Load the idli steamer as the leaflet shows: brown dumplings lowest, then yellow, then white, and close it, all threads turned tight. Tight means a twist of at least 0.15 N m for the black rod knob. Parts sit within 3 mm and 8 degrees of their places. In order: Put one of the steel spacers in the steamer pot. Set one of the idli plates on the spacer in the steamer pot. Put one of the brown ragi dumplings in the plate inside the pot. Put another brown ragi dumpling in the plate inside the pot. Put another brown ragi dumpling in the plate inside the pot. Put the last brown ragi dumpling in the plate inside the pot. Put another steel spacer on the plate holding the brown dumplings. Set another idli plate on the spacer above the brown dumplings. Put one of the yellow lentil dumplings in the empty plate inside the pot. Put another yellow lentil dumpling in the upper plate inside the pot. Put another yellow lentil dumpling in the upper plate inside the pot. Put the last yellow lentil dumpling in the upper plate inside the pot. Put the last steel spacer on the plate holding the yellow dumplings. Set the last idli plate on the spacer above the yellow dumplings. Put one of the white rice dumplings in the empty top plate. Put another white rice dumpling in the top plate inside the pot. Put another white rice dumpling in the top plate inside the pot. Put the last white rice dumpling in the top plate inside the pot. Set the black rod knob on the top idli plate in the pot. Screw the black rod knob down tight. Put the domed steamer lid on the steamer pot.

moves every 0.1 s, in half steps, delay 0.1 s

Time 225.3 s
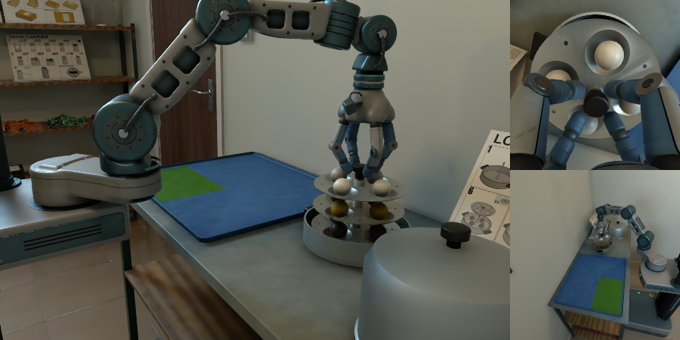C517 R555560458500600499471500596039t500471657i529500657m500529657r471500657e484488447

R500500500500390500500
R500500500500392500500
R500500500500416500500
R500498500500456500500
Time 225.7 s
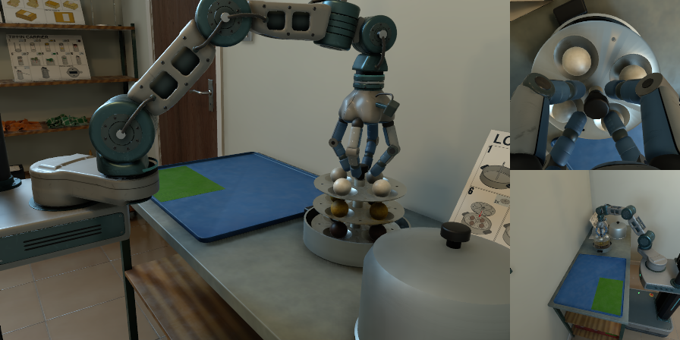C517 R555560458500600499412500547039t500471657i529500657m500529657r471500657e484488446

hold
hold
hold
Rt500504500i496500500m500496500r504500500
hold
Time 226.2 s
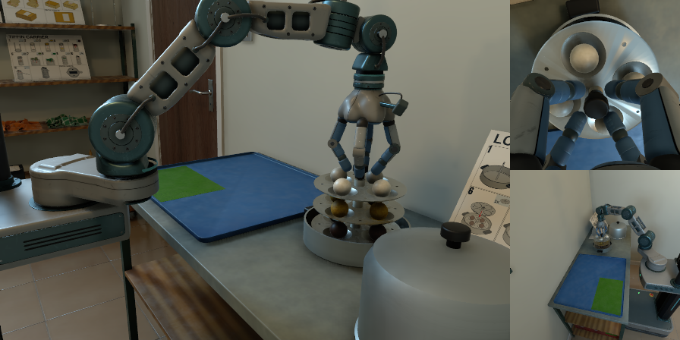C517 R555560457500600499407500537039t500471657i529500657m500529657r471500657e484489446

Rt500504500i496500500m500496500r504500500
Rt500504500i496500500m500496500r504500500
Rt500504500i496500500m500501500r504500500
Rt500504500i496500500m500501500r504500500
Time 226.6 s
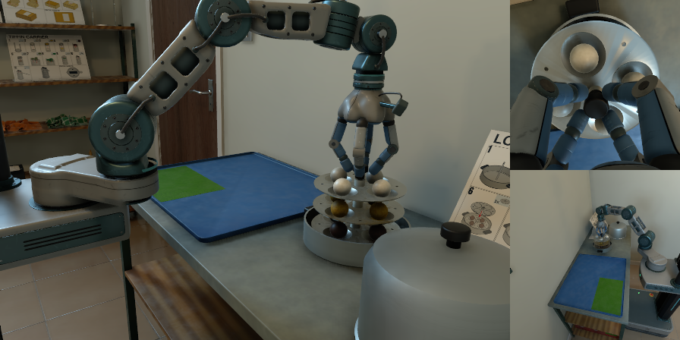C517 R555560458500600499407500537030t500477657i525500657m500526657r476500657e484489446

Rt500504500i501500500r499500500
Rt500502499i495500498m500494498r505500498
Rt500507496i487500494m500486495r513500494
Rt500511494i479500490m500479491r521500490
R500500500500524500500t500512493i479500489m500479490r521500489
R500500500500568500500t500512494
R500500500500600500500e500498500
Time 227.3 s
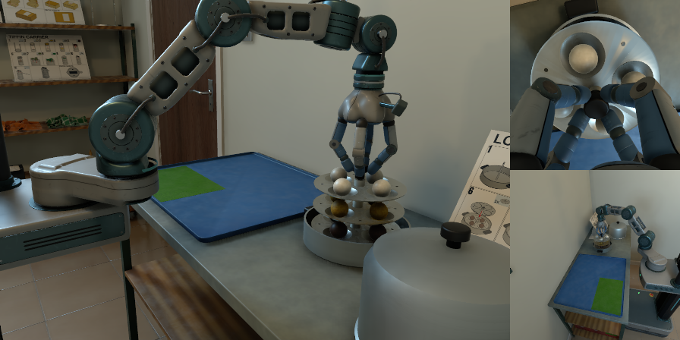C517 R555560457500600499410500543025t500480656i522500657m500524657r478500657e484489446

R500500500500612500500t500511495i480500490
R500500502500614500500
R500500502498614500500
R500500502498612500500
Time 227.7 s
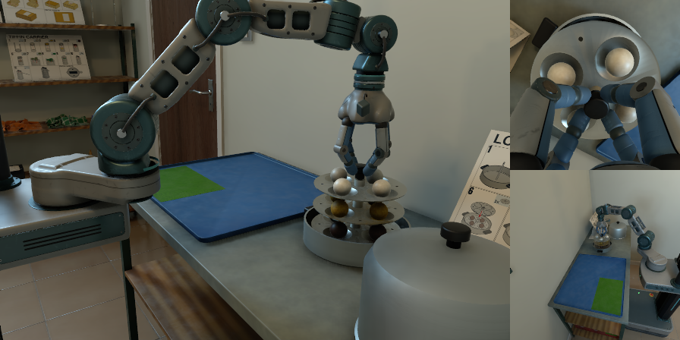C517 R555560457500600500465500594025t500480656i522500657m500524657r478500657e484488447

R502500502500612500500
R502500502500612500500
R504500502500612500500e500500506
R504500502498612500500
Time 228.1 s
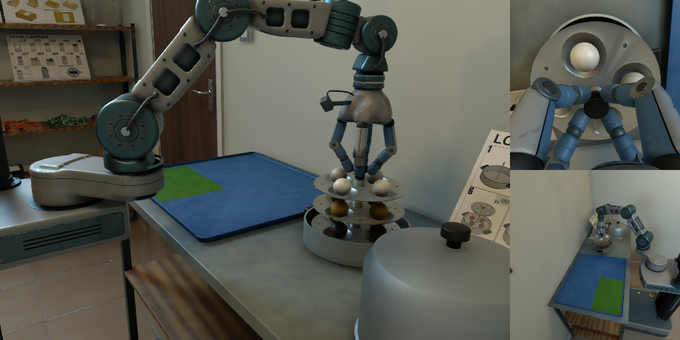C517 R554560457499600500545500589025t500480656i522500657m500524657r478500657e484486449

R504500502500612500500
R504500502500614498500
R506500502500614498500
R506500502500614500500e502498506
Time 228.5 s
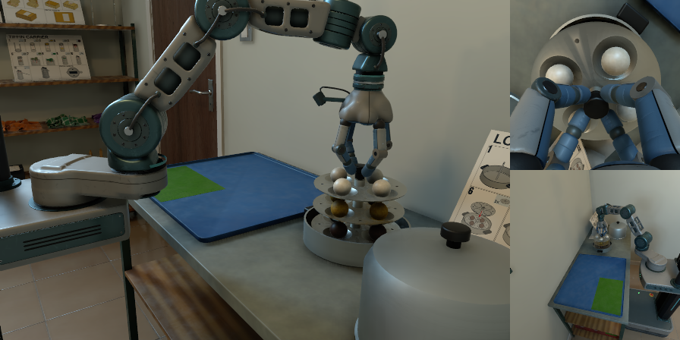C517 R554560457499600500596501528025t500480656i522500657m500524657r478500657e483485450

R506500500500612500500
R506500500500612500500
R506500500498614498500
R506500498498614498500
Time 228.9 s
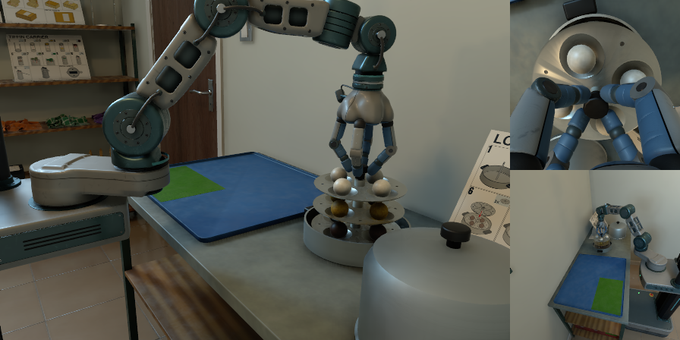C517 R554560458499600501586501449025t500480656i522500657m500524657r478500657e483485452

R506500498500612498500
R506500498500612500500
R504500498500614500500
R504500496500614498500
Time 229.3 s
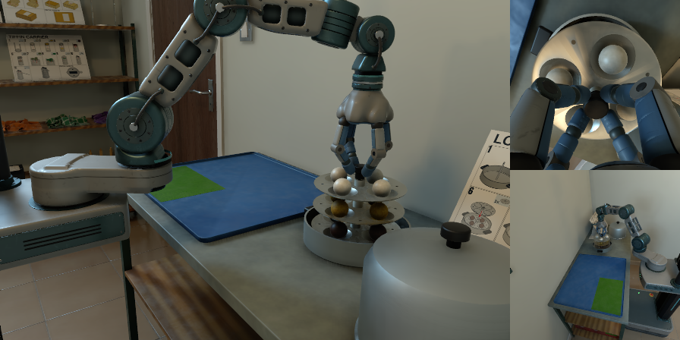C517 R554560458500600500522501402025t500480656i522500657m500524657r478500657e483484456

R504500496500614498500e498500506
R502500496500614500500
R502500496500612500500i480499490r520499490
R502500496498612500500i480499490m500481491r520499490
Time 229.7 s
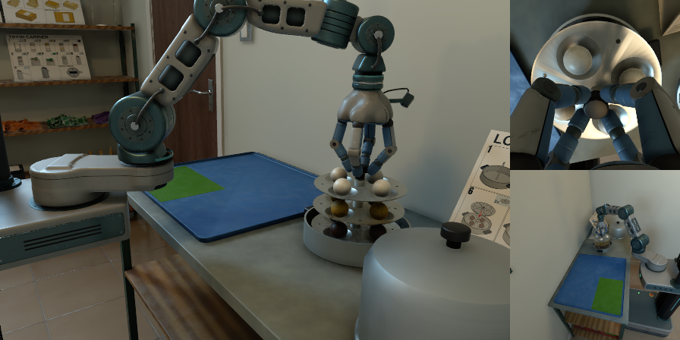C517 R555560458500600501443501418025t500480656i522500657m500524657r478500657e483484458

R502500496498614500500i480499490r520499490
R500500498500590500500i480499490r520499490
R500500498500544500500i480498490r520498490
R500500498500512500500i480498489r520498489
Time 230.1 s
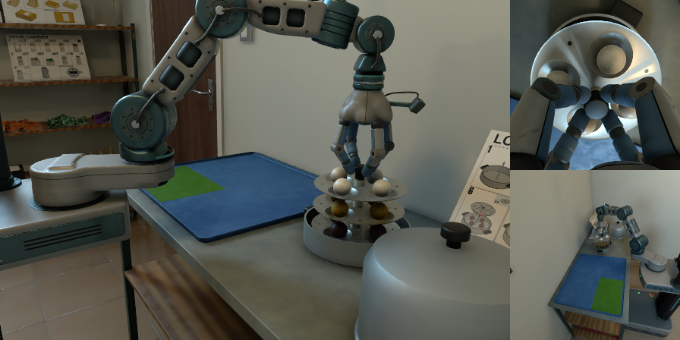C517 R555560458500600500402500480025t500480656i522500657m500524657r478500657e483485461

Ri480498489r520498489
Ri480498490r520498490
Rt500508496i485499493m500485493r516499493
Rt500503499i495500498m500495498r505500498
Rt500499500i501500500m500501500r499500500
Rt500497500i503500500m500503500r497500500
Rt500495500i505500500m500504500r496500500
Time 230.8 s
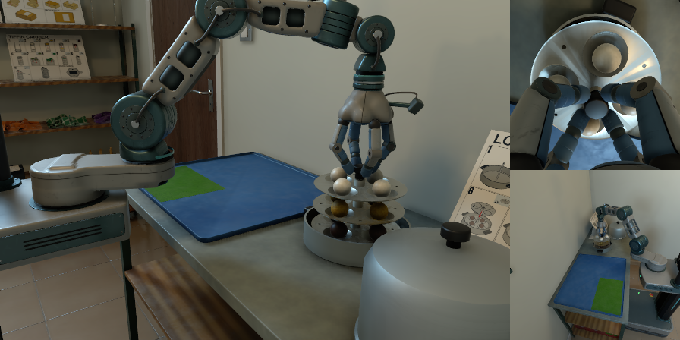C517 R555560458500600500401500485028t500478657i523500657m500526657r476500657e483485461

hold
Ri502500500m500501500r497500500
Rt500498500i501500500
R500500500500492500500t500498500i501500500
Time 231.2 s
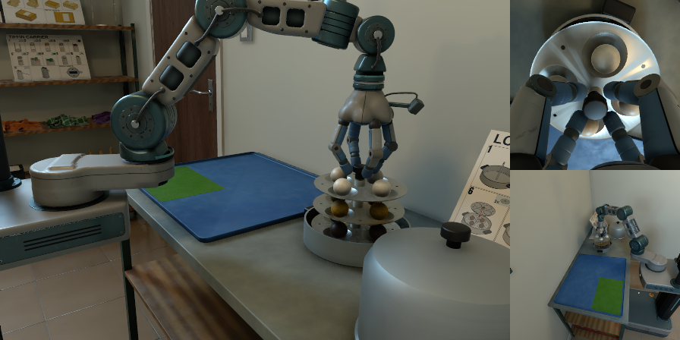C517 R555560457500600500401500485035t500474657i527500657m500528657r473500657e483485461

R500500500500454500500r499500500
R500500500500414500500t500498501i501500500m500501500
R498500500500392500500i501500500
R498500500500388500500
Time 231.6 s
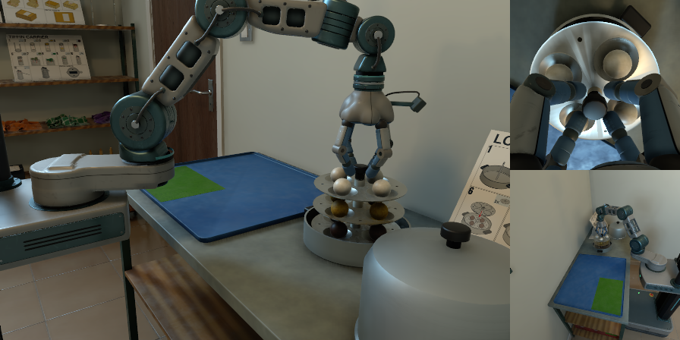C517 R555560457500600500416500446038t500472657i528500657m500528657r472500657e483485460

R500500500500388500500e499496480
R500500500502388500500
R500500498502388500500
R500498500500390500500
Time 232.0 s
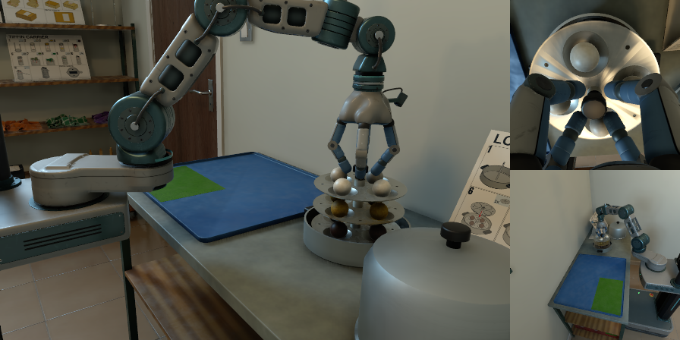C517 R555560457500600500481500402039t500471658i529500657m500529657r472500657e483484457

R500498502500388500500
R500500500500388500500
R500500498500388500500
R500500500500390500500
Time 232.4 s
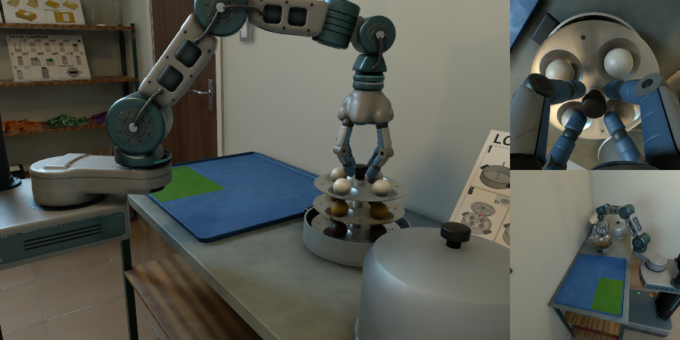C517 R555560457500600500559500419039t500471658i529500657m500529657r472500657e483484454

R500500500500390500500
R500500500500388502500
R500500500500388502500
R498500500500388500500e501506484
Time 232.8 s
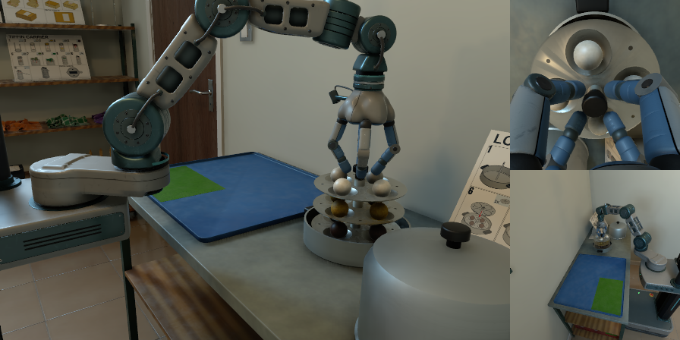C517 R555560457500600500599500487039t500471658i529500657m500529657r472500657e484485452

R498500500500388500500
R498500500500388500500
R500500502500390500500
R500500502500390500500
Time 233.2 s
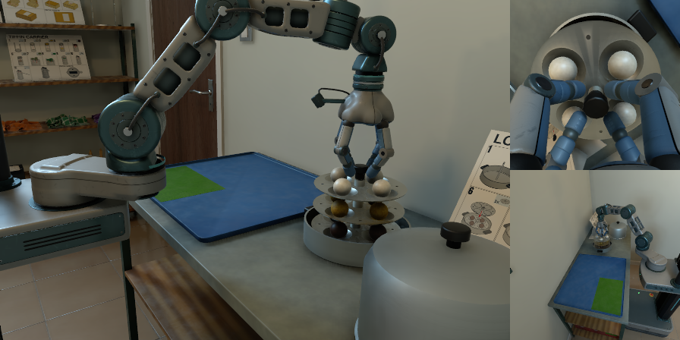C517 R554560458500600500577500564039t500471658i529500657m500529657r472500657e484486449

R500500498500388500500
R500500500500388500500
R500500500500388500500
R500500500500388500500
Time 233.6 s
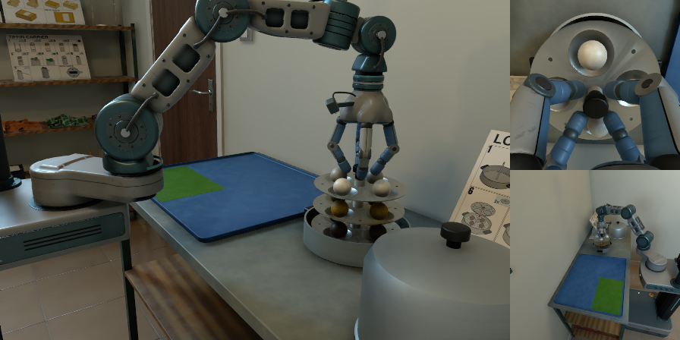C517 R554560457500600500507500600039t500471658i529500657m500529657r472500657e483487448

R500500500500388500500e501510488
R498500502500388500500
R498500500500390500500
R500498500500396500500
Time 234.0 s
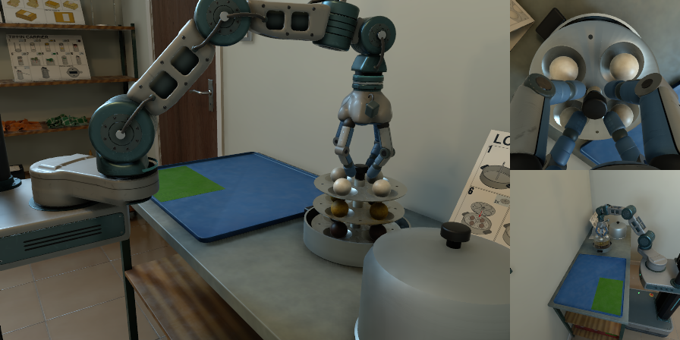C517 R554560457500600500432500573039t500471658i529500657m500529657r472500657e484488446

R500500500500434500500
R500500500500474500500
R500500500
hold
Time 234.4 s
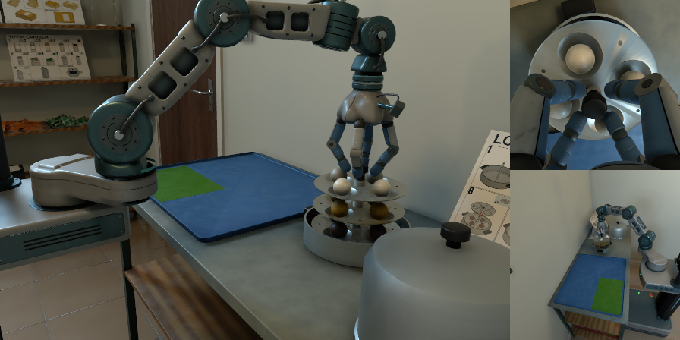C517 R554560457500600500409500541039t500471658i529500657m500529657r472500657e483489445

hold
Rt500506500i496500500m500496500r505500500
hold
Rt500506500i496500500m500496500r505500500
Rt500506500i496500500m500496500r505500500
